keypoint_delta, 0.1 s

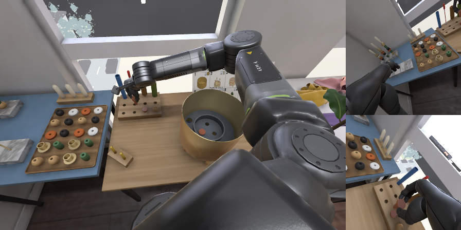R -172 499 475, -1 100 3, -65 -3 76, 19, tips 15 30 124, 23 64 126, 5 63 125, -9 41 57, -21 40 52. L -542 338 -13, 1 100 0, 36 0 -93, 96, tips 14 31 112, 21 -124 112, 4 -125 113, -13 -125 110, -29 -121 89. Base. Head -36 52. Camera 676, 1 80 60, 100 -2 0

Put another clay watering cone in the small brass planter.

R535446479492500511505501482t503526490i498485495m500489495r500500499l500500500 L500500500t500500500i500500499m500500500l500500500 B500500500 E500500
